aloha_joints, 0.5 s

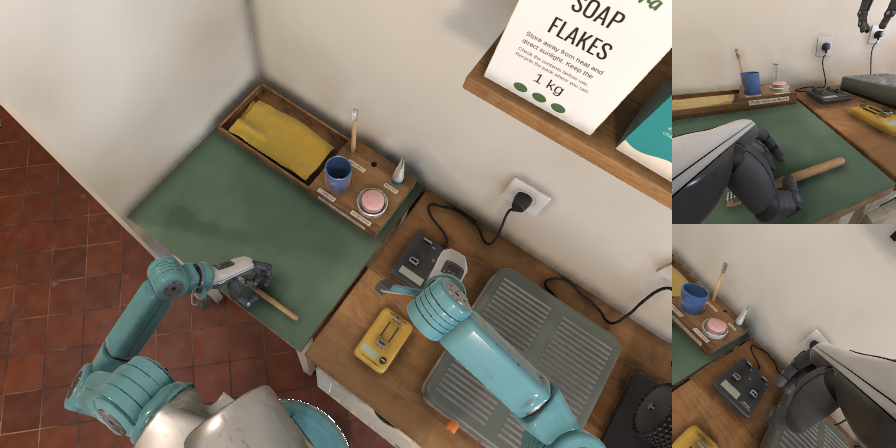R joints 106 23 -74 104 65 -100 75, 519 -60 234, 0 0 -100, 100 -1 0, 30, tips 15 24 124, 21 69 126, 4 69 125. L joints -15 29 25 137 68 -74 22, 353 247 21, -1 -64 -77, -100 2 0, 12, tips 18 -28 107, 18 -66 108, 6 -44 74. Torso joints 279. Base. Camera 199 -21 1106, 33 19 -92, 55 -83 3
[-0.256, 0.502, 0.434, 2.392, 1.189, -1.286, 0.391, 0.13, 0.018, -0.028, 0.107, 0.018, -0.066, 0.108, 0.006, -0.044, 0.074, 1.852, 0.405, -1.285, 1.818, 1.128, -1.746, 1.308, 0.31, 0.015, 0.024, 0.124, 0.021, 0.069, 0.126, 0.004, 0.069, 0.125, 0.279, 0.000, 0.000, 0.000]

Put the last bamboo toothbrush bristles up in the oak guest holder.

[-0.282, 0.473, 0.399, 2.341, 1.166, -1.239, 0.323, 0.13, 0.018, -0.027, 0.107, 0.018, -0.066, 0.108, 0.006, -0.044, 0.075, 1.853, 0.405, -1.285, 1.817, 1.129, -1.746, 1.308, 0.31, 0.016, 0.023, 0.125, 0.021, 0.069, 0.126, 0.004, 0.069, 0.125, 0.278, 0.000, 0.000, 0.000]
